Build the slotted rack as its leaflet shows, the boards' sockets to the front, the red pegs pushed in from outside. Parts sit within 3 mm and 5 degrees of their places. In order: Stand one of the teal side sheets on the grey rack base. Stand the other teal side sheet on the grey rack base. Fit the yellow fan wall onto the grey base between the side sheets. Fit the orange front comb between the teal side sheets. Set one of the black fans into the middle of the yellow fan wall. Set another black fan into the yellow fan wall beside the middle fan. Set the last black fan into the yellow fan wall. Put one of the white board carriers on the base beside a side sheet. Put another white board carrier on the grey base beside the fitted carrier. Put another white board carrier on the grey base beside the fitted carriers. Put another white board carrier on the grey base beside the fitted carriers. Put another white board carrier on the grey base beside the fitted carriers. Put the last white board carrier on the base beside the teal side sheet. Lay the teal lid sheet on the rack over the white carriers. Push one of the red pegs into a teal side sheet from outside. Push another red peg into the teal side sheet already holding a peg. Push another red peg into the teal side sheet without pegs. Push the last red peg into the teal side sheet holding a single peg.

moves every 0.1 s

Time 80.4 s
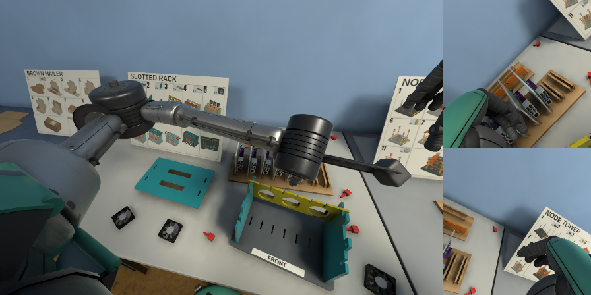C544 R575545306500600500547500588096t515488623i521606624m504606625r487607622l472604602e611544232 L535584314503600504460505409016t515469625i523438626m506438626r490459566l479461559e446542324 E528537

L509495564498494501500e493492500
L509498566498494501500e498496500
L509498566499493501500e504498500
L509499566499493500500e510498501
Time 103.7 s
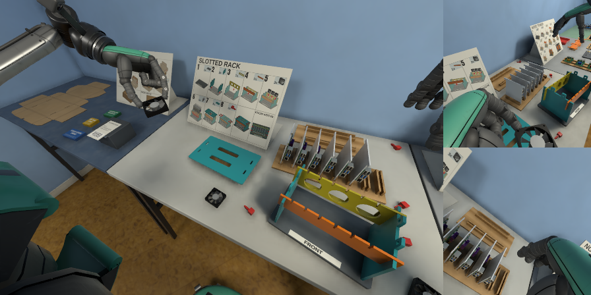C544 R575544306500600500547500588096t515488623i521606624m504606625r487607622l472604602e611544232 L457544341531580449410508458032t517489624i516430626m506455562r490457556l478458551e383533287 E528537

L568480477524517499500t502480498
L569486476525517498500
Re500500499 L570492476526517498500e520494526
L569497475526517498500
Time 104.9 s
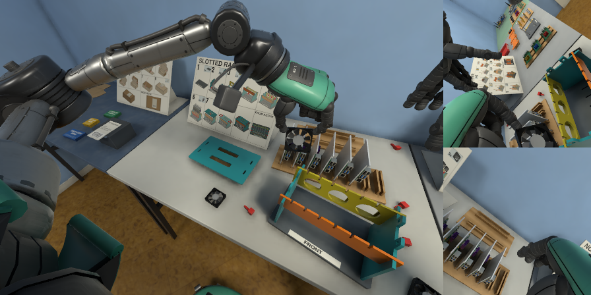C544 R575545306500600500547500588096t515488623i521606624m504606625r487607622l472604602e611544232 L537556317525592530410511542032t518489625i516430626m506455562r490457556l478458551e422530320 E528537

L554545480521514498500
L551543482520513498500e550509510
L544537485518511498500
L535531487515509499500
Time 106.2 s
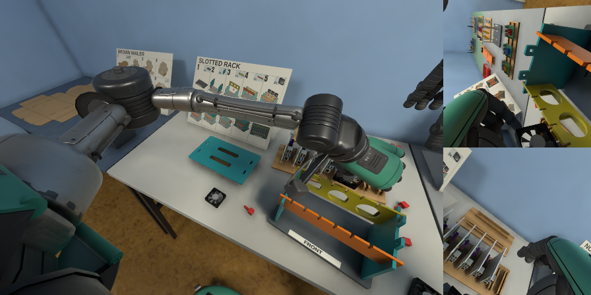C544 R575545306500600500547500588096t515488623i521606624m504606625r487607622l472604602e611544232 L566579308538574555423492564032t518489625i516430626m506455562r490457556l478458551e451537324 E528537

L502519495501500502500
L500516497
L499510499
hold
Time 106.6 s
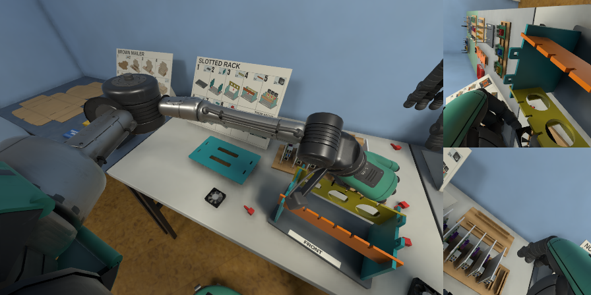C544 R575545306500600500547500588096t515488623i521606624m504606625r487607622l472604602e611544232 L567586307537574556424490564032t518489625i516430626m506455562r490457556l478458551e453540324 E528537

hold
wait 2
L499501499
L499502499
L499503499
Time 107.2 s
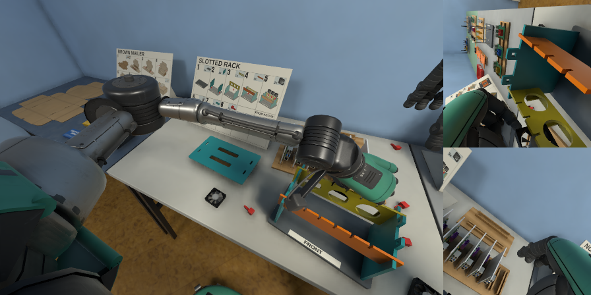C544 R575545306500600500547500588096t515488623i521606624m504606625r487607622l472604602e611544232 L567587306537574556424490564032t518489625i516430626m506455562r490457556l478458551e453540324 E528537

L500503499
L501502499
L501501499
L500500499500500499500
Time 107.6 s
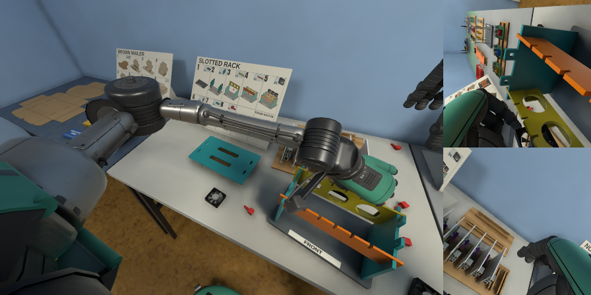C544 R575545306500600500547500588096t515488623i521606624m504606625r487607622l472604602e611544232 L567588306537574556424490564032t518489625i516430626m506455562r490457556l478458551e453541324 E528537

L499500499500500497500
L498501499500500495500
L497502499500500495500
L497503500500500495500t502481497i501519495
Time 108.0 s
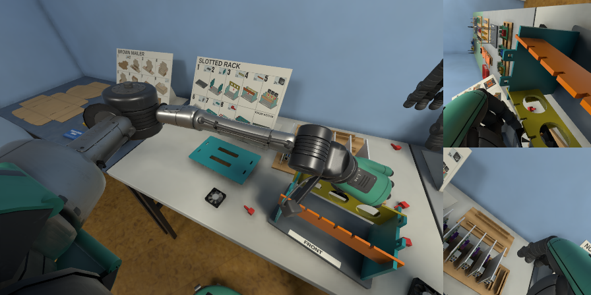C544 R575545306500600500547500588096t515488623i521606624m504606625r487607622l472604602e611544232 L566588306541572556423494564032t518489625i516430626m506455562r490457556l478458551e451544324 E528537

L498502501
L499501500499500498500
Lt501486499i502513497
Lt501484499i502515497
Lt501482498i503517496
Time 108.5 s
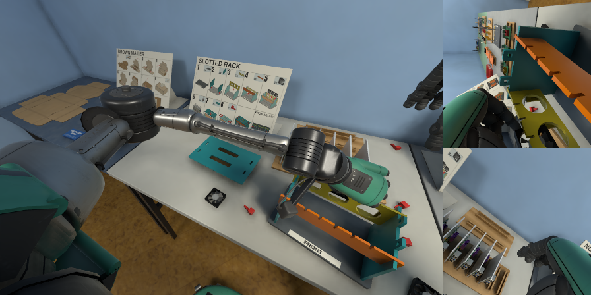C544 R575545306500600500547500588096t515488623i521606624m504606625r487607622l472604602e611544232 L566589306543571555423497564032t518489624i514430626m506455562r490457556l478458551e449545324 E528537

Lt501485499i502513497
Lt500495500i500505499
Lt500501500i500499500
Lt500501500i500499500
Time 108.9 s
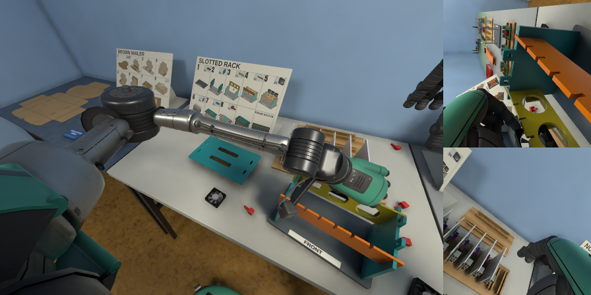C544 R575545306500600500547500588096t515488623i521606624m504606625r487607622l472604602e611544232 L566589306543571555423497564034t517490625i514429626m506455562r490457556l478458551e449545324 E528537

Lt501502500i500498500
Lt501502500i500498500
Lt500505500i500494500m500501502r500501501l500501501
Lt499504500i501491500m500501505r500501502
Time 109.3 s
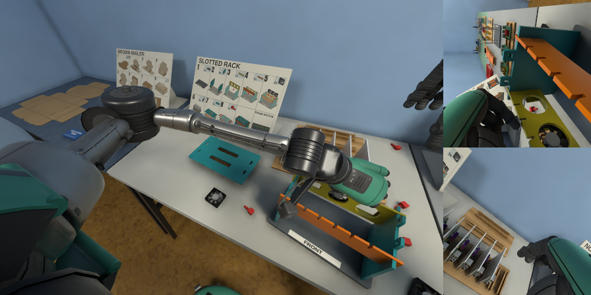C544 R575545306500600500547500588096t515488623i521606624m504606625r487607622l472604602e611544232 L566589306543571555423497564038t517493625i514425626m506455563r490457556l478459551e449545324 E528537

Lt498503500i501493500m500500506r500502506l501502505
Lt498500500m500500506r500501504l501501504
Lt498495500m500501507r500501507l501501507
Lt499495500i500500499
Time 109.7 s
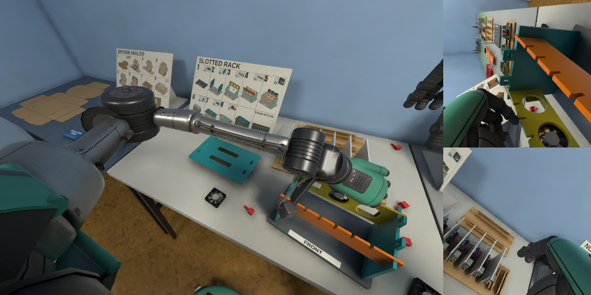C544 R575545306500600500547500588096t515488623i521606624m504606625r487607622l472604602e611544232 L566589306543571555423497564042t515494625i515418626m506456571r490459562l479461557e449545324 E528537

Lt500496500
Lt500496500m500500501
Lt500498500i500503500
Lt501492500i501510500m500500498r500500498l500500498
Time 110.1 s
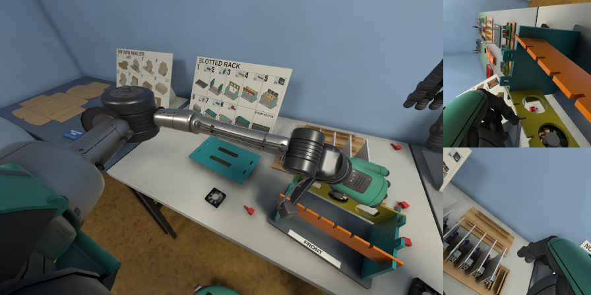C544 R575545306500600500547500588096t515488623i521606624m504606625r487607622l472604602e611544232 L566589306543571555423497564035t515488625i515421625m506457574r490460566l479461560e449545324 E528537

Lt500499500i500499501m500500501r500500501l500500499
Lm500500501r500500501l500500501
Ll500500501
hold
hold
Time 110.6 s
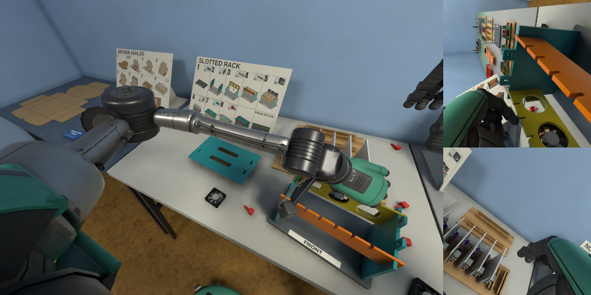C544 R575545306500600500547500588096t515488623i521606624m504606625r487607622l472604602e611544232 L566589306543571555423497564035t515488625i515419626m506457574r490460566l479461560e449545324 E528537

L498487501499499500500
L493475502496497500500t500503500i500497500
L479470505489491499500e477486501
L465474508481485498500e461491498
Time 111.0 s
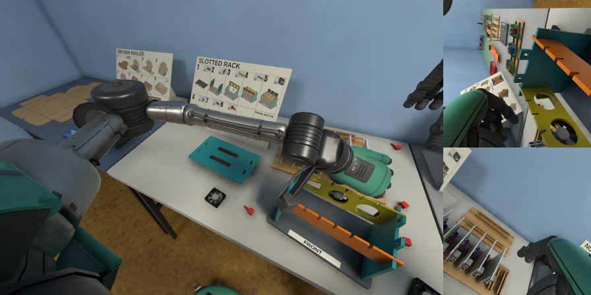C544 R575545306500600500547500588096t515488623i521606624m504606625r487607622l472604602e611544232 L562581307541575553420502559038t515490625i515417626m506457574r490460566l479461560e444542324 E528537

L457478511475481497500e450497494
L454482511473480497500e447499490
L453486511473479497500e447500485
L454489512473479497500e446499481
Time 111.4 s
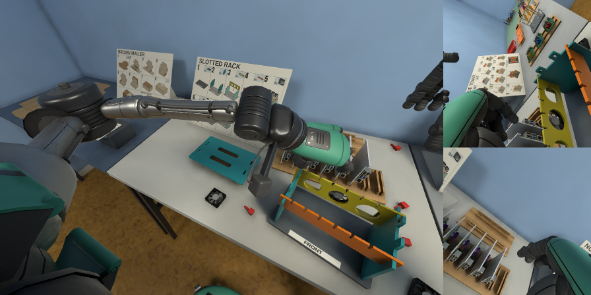C544 R575545306500600500547500588096t515488623i521606624m504606625r487607622l472604602e611544232 L544574310533588533408523531039t515490625i515416626m506457574r490460566l479461560e424541320 E528537

L454494512473479497500e446498476
L453501512472479497500e446498470
L452508513473480497500
L452515513473480497500
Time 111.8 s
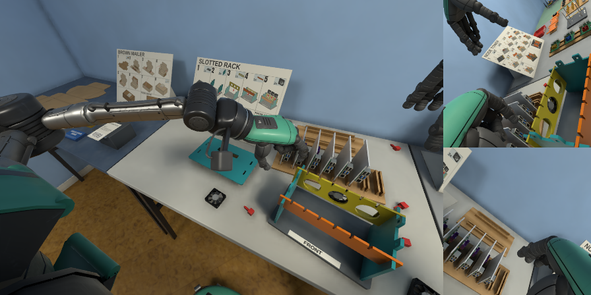C544 R575545306500600500547500588096t515488623i521606624m504606625r487607622l472604602e611544232 L524574315532594507406533492039t515490625i515416626m506457574r490460566l479461560e402540308 E528537

L452524512473480497500
L453530512473480497500
L453537512473480497500
L453542512473480498500
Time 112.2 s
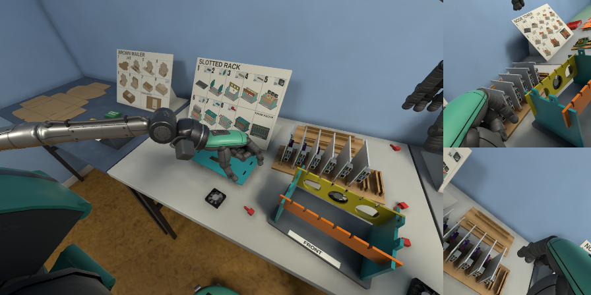C544 R575545306500600500547500588096t515488623i521606624m504606625r487607622l472604602e611545232 L505586318539590481415527454039t515490625i515416626m506457574r490460566l479461560e386537291 E528537

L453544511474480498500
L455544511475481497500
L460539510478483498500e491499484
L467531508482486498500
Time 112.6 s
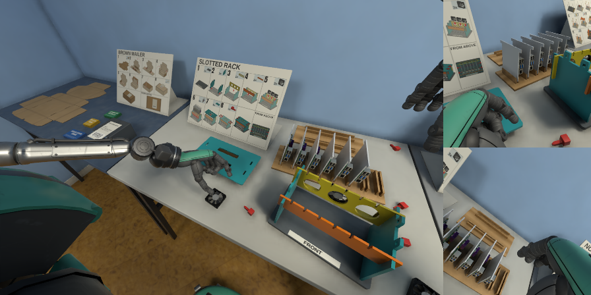C544 R575545306500600500547500588096t515488623i521606624m504606625r487607622l472604602e611544232 L487603322550578463432509427039t515490625i515416626m506457574r490460566l479461560e381534282 E528537

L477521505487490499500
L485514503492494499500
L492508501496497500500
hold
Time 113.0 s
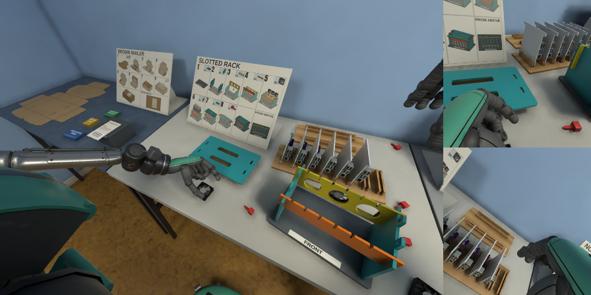C544 R575544306500600500547500588096t515488623i521606624m504606625r487607622l472604602e611544232 L480609323556572459440500420039t515490625i515416626m506457574r490460566l479461560e380535280 E528537

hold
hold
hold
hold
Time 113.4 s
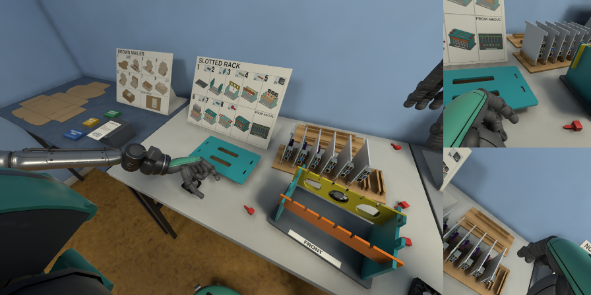C544 R575544306500600500547500588096t515488623i521606624m504606625r487607622l472604602e611544232 L480609323555572459440500420039t515490625i515416626m506457574r490460566l479461560e380535280 E528537

L492499504
L483498510
L471498518
L465497522
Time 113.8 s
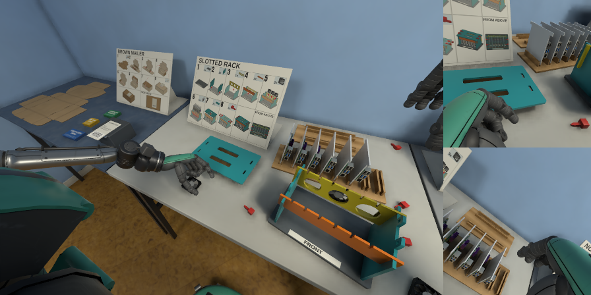C544 R575544306500600500547500588096t515488623i521606624m504606625r487607622l472604602e611544232 L473609327555572459440500420039t515490625i515416626m506457574r490460566l479461560e379534277 E528537

L465497521
L470498518
L478499513
L485499509
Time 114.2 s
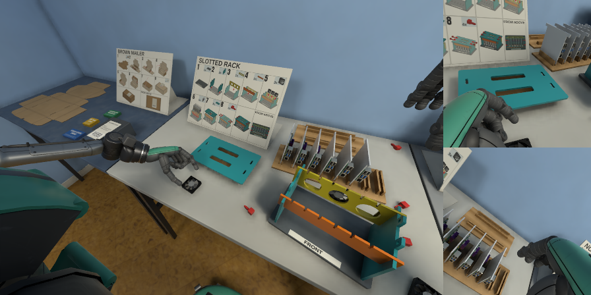C544 R575544306500600500547500588096t515488623i521606624m504606625r487607622l472604602e611544232 L461608334556572459440500420039t515490625i515416626m506457574r490460566l479461560e378534275 E528537

L493499504
hold
hold
L499509501500500499500
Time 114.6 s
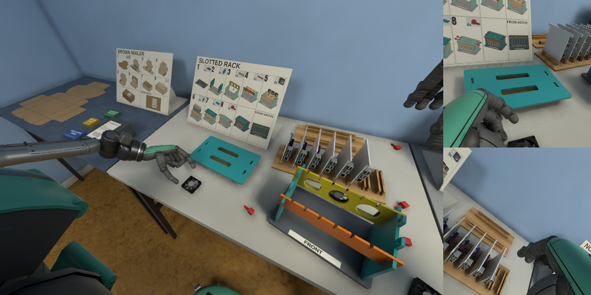C544 R575544306500600500547500588096t515488623i521606624m504606625r487607622l472604602e611544232 L459608335555572459440500420039t515490625i515416626m506457574r490460566l479461560e378534275 E528537

L498518501501499499500
L497523502501499499500
L498522501
L498519501
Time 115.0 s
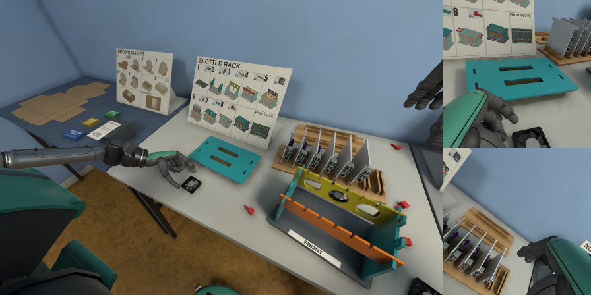C544 R575544306500600500547500588096t515488623i521606624m504606625r487607622l472604602e611544232 L458616336557572460441502419039t515490625i515416626m506457574r490460566l479461560e379536278 E528537

L499515500
L500509500
L500505499501500500500
Lt498496500i500502500m500500499
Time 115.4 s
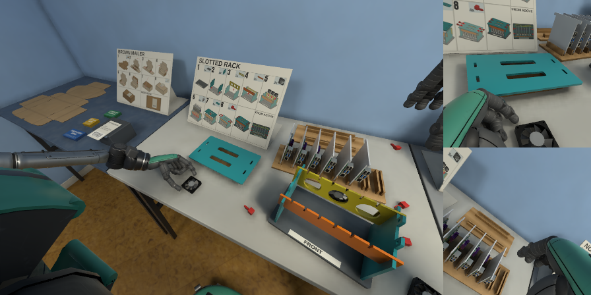C544 R575544306500600501547500588096t515488623i521606624m504606625r487607622l472604602e611544233 L458619337557572460441502419040t518491625i516416626m506457574r490460566l479461560e380537281 E528537

Lt498491499i500507499m500500497r500500498l500500498
Lt497486499i500512499r500500497l501500497
Lt497488499i500512499m500500497r500500497
Lt496496500i499506500m500500497r500500497l501499497
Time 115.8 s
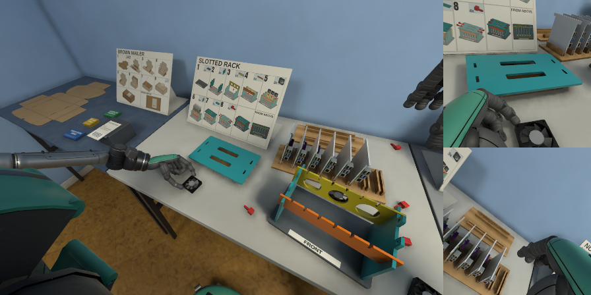C544 R575545306500600500547500588096t515488623i521606624m504606625r487607622l472604602e611544232 L458619336557572461441503419029t519483624i516421625m506456571r490460563l479461557e380537281 E528537

Lt497491499i500510499m500500497r500500497
Lt497485498i500515498m500500497r500500497l500500498
Li501516497m500500497r500500497l500500498
Lt498483497i501518497m500500497l500500498
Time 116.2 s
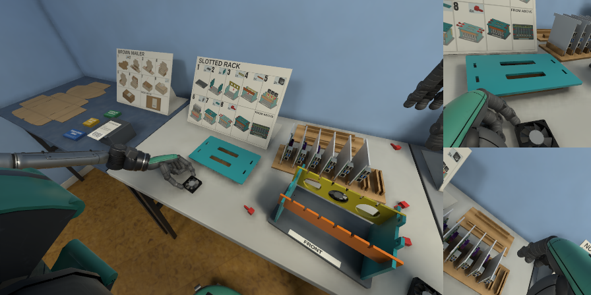C544 R575544306500600500547500588096t515488623i521606624m504606625r487607622l472604602e611544233 L458619336557572460441503419028t519482624i516422625m506456567r490460560l479460554e380537281 E528537

Lt498483497m500500497r500499497l500499498
hold
Lm500499498l500499498
R504499495e504495491 L503499497r499499499
R511499487e511488476 L508491495503502501500
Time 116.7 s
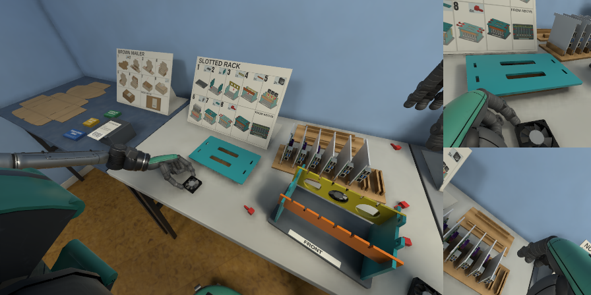C544 R576545306500600500547500588096t515488623i521606624m504606625r487607622l472604602e612544231 L458619336557572460441503419028t519482624i516423625m506456564r490459557l478459551e380537280 E528537

R523497473e518483455 L521478491508506501500
R534496457e519488438 L536465486514510502500t500482497i501518497m500499499r500498499l500499500
R542495447e514493427 L548457483518513502500
R545495443500499500500e506493418 L553453482520515502500
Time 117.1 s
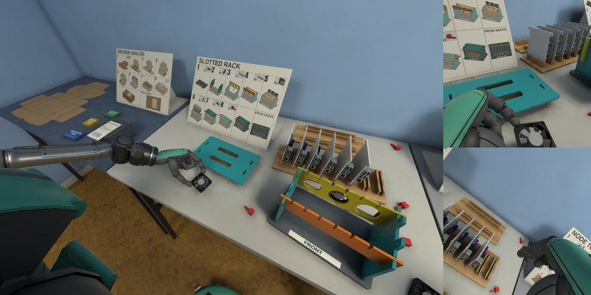C544 R588543291500600501547499588096t515488623i521606624m504606625r487607622l472604602e618539208 L471608332551580467431514429029t516482625i515423625m506455563r490457556l478458551e379535278 E528537

R545496444e496486412 L554453482521516502500
R544495445e485479410 L554454482521516502500
R539495450e475473418 L554455481521516501500t502482497
R533496457e469472433 L555456481521516501500
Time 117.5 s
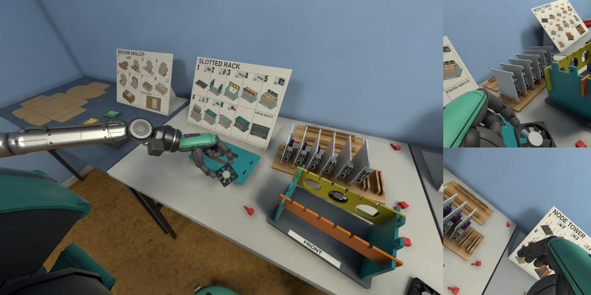C544 R605542269500600500546499589096t515488623i521606624m504606625r487607622l472604602e613531173 L493590325542589482417529453029t516482625i515423625m506454563r490457556l478458551e382535284 E528537

R526497468e472478452 L556459481522516502500
R519498478e480488470 L559465480523517502500
R512499488 L562471480524518502500e542508551
L564477479525519502500e552505552
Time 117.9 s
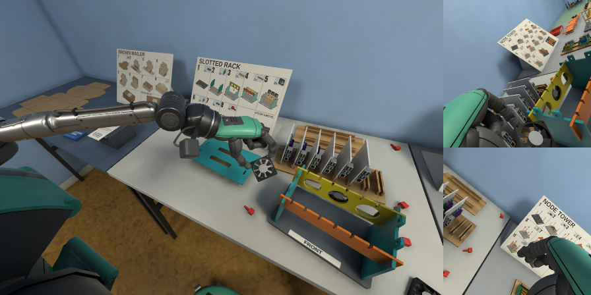C544 R614541258500600500546499589096t515488623i521606624m504606625r487607622l472604602e605525158 L517575318536593502408536485029t517482625i515423625m506454563r490457556l478458551e394539302 E528537

R502500499 L565484478526519502500e562503549
L566490477527519502500e570502544
L566498476527519502500e575501536
L566503477527519502500e577500526
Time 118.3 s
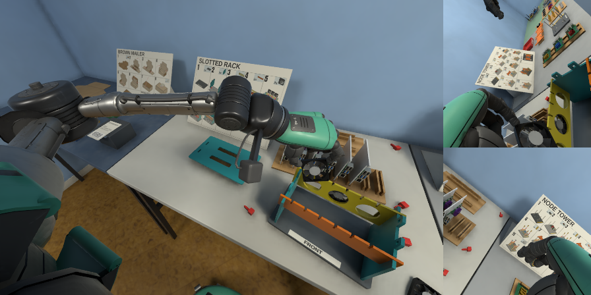C544 R614541258500600500546500589096t515488623i521606624m504606625r487607622l472604602e605525158 L544570309536589526408531523029t517482625i515423625m506454563r490457556l478458551e422539320 E528537

L565505478526519502500e574497517
L562507479525519502500e572494508
L554510482523517502500e561495502
L544513486519514501500e549498497
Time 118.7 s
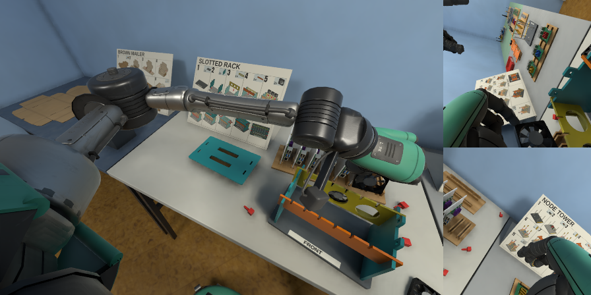C544 R614541258500600500546500589096t515488623i521606624m504606625r487607622l472604602e604525158 L570571302542578545417514554029t517482625i515422625m506454563r490457556l478458551e452537324 E528537

L529518491512509500500e532503496
L514519496506505500500e516507497
L504515500
L500508501
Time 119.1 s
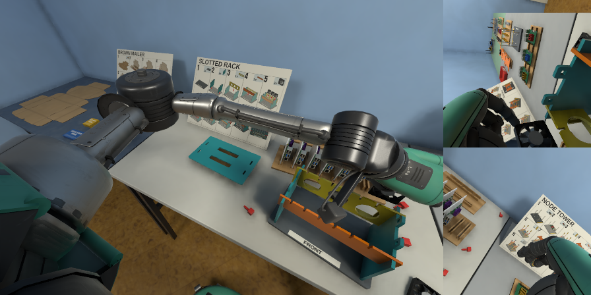C544 R614541258500600500546500589096t515488623i521606624m504606625r487607622l472604602e604525158 L578578299546573550422506562029t517482625i515422625m506454563r490457556l478458551e461538323 E528537

hold
hold
hold
L497504501498500500500
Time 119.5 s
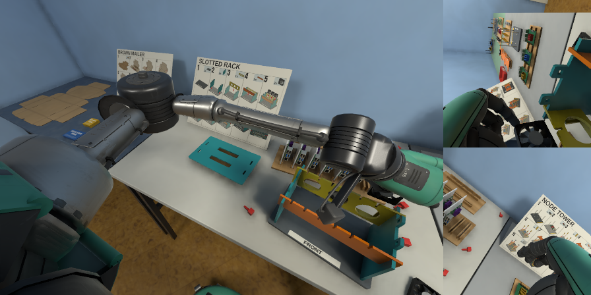C544 R614541258500600500546500589096t515488623i521606624m504606625r487607622l472604602e604525158 L578578299546573550422506562029t517482625i515422625m506454563r490457556l478458551e461539323 E528537

L495509501497500501500
L496514500497500501500
L498515499
L499513499
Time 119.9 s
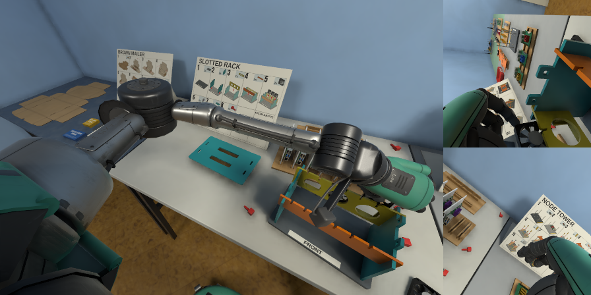C544 R614541258500600500546500589096t515488623i521606624m504606625r487607622l472604602e604525158 L577584299546575548422508562029t517482625i515422625m506454563r490457556l478458551e459542323 E528537

L499510499
hold
R499500500500499500500 L499502500
hold
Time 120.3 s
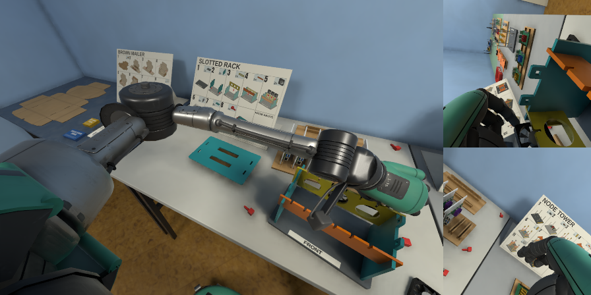C544 R614541258500600500545500589096t515488623i521606624m504606625r487607622l472604602e604525158 L577586299546575548422508562029t517482625i515422625m506454563r490457556l478458551e459544323 E528537

hold
L500500499
L500501499
L500502498
L499503498
L499504499
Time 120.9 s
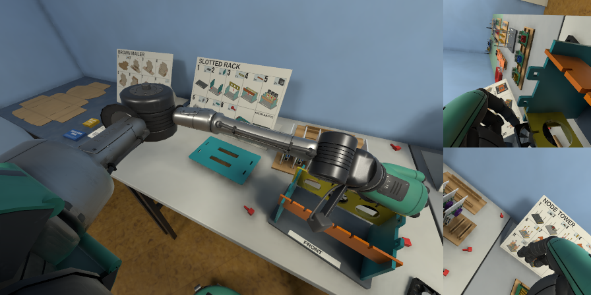C544 R614541258500600500545500589096t515488623i521606624m504606625r487607622l472604602e604525158 L577587298546575548422508562029t517482625i515422625m506454563r490457556l478458551e459544323 E528537

hold
L499501501
L499500500501501501500
L499500499502501501500
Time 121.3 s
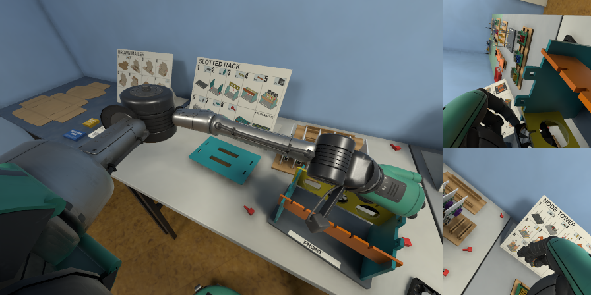C544 R614541258500600500545500589096t515488623i521606624m504606625r487607622l472604602e604525158 L576588299545575548422507563029t517482625i515422625m506454563r490457556l478458551e459545323 E528537

L500501498504500501500
L500502497505500501500
L501502497505500501500
L501502499503500501500
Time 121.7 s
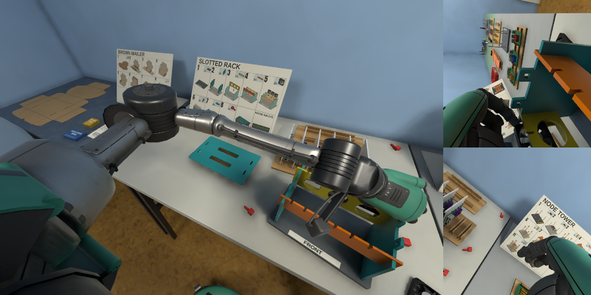C544 R614541258500600500545500589096t515488623i521606624m504606625r487607622l472604602e604525158 L576589298544573552422502563029t517482625i515423625m506454563r490457556l478458551e461544323 E528537

hold
L500501500t502482496
hold
hold
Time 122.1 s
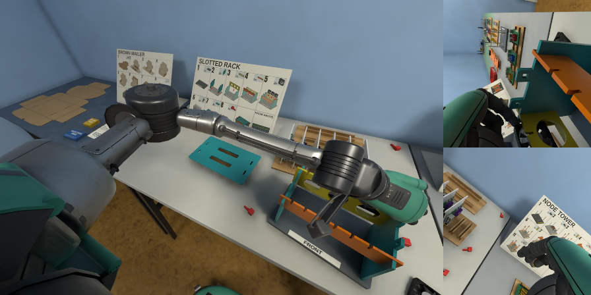C544 R614541258500600500545500589096t515488623i521606624m504606625r487607622l472604602e604525158 L576589298544573553422501563029t517482625i515422625m506454563r490457556l478458551e461544323 E528537

Lt501491499i500509499
Lt500500501i500501500
Lt500501500i500499500
L500500500501500500500t501501500i501498500
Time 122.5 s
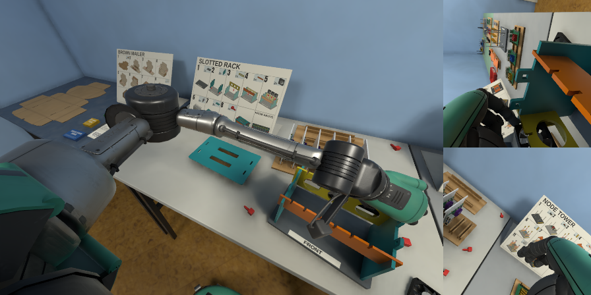C544 R614541258500600500545500589096t515488623i521606624m504606625r487607622l472604602e604525158 L576589298544573553422501563031t516484625i515421625m506454563r490457556l478458551e461544323 E528537

Lt501502500i500498500
L500500500500500500500t501503500i500498500
Lt501504500i500497500
hold
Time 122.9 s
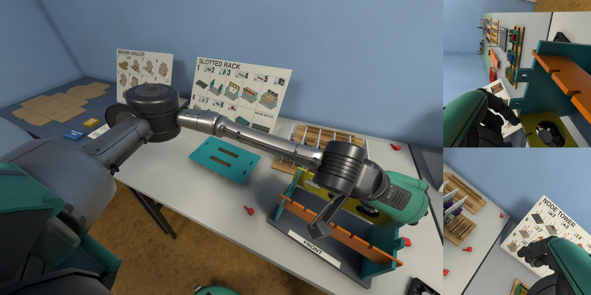C544 R614541258500600500545500589096t515488623i521606624m504606625r487607622l472604602e604525158 L576589298544572553422501563033t516485625i515419625m506454563r490457556l478458551e461544323 E528537

Lt502504500i501497500
Li501497500
hold
Li500497500
hold
Li500497500
hold
Rm500499500 Lt502501500
Ri498500500m500485500r500492501l500499501 Li500496500
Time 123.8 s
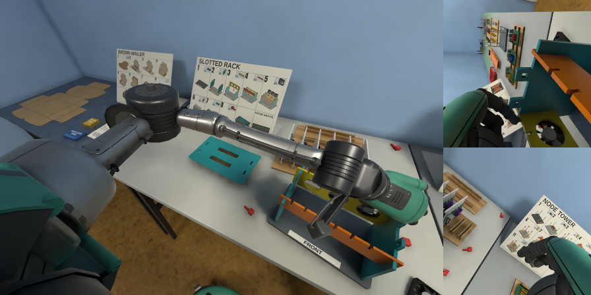C544 R614541258500600500545500589096t515488623i521606624m504605625r487606622l472604602e604525158 L576589298544572553422501563037t517488625i515418625m506454563r490457556l478458551e461544323 E528537

Ri496500500m500453485r500462496l502480507
Ri495500500m501446465r502438471l505448498
Rm502461454r502449450l507439471
Ri498500500m502484466r503477452l505461452
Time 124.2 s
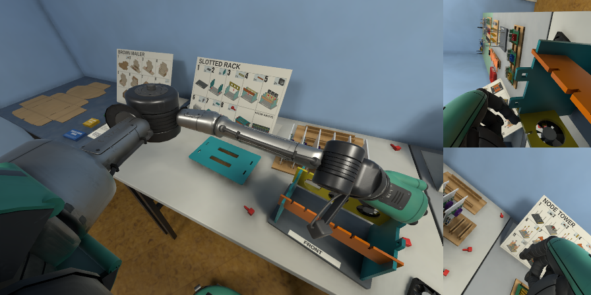C544 R614541258500600500545500589072t515488623i516604624m505546584r490541582l478542587e604525158 L576589298544572553422501563036t517487625i515418625m506454563r490457556l478458551e461544323 E528537

Rl502488465 Lt502501500
Rr500500492l500501484 Lt503501500
Rr500500498
R500505500500498502500t500505501i500495501l500501497 L499494501
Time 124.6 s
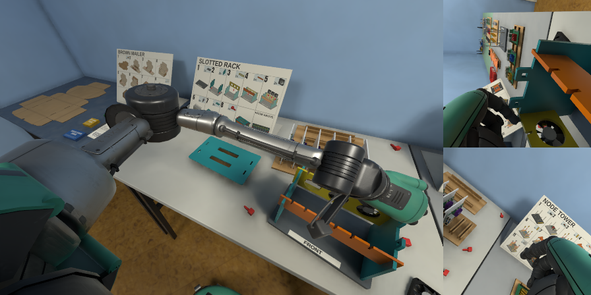C544 R614541258500600500545500589071t515488623i515605624m506543575r490540566l478539561e604525158 L576589298544572553422501563037t517487625i515417625m506454563r490457556l478458551e461544323 E528537

R498513501499494505500t500511502i500489502 L498482503499498500500
R496526502499488509500t500512501i500488501 L493471515495493499500i500499500
R493539503499482513500t500512500i500487500 L484465533489485498500t498501500i500504500m500501505r500502503l501502503
R491549504498478516500t500510500i500489500 L474465548485478497500t496500500m500501506r500501503l500501503e463488505
